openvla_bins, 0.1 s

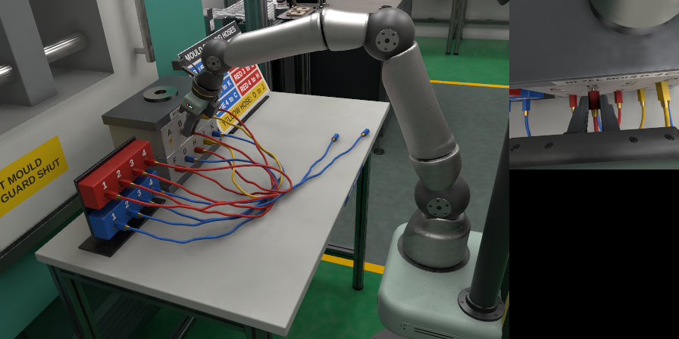R -164 -101 1178, -38 67 64, 41 -50 76, 16. Base. Camera 664, -8 -85 -52

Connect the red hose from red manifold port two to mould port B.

126 128 129 128 128 128 0 128 128 128
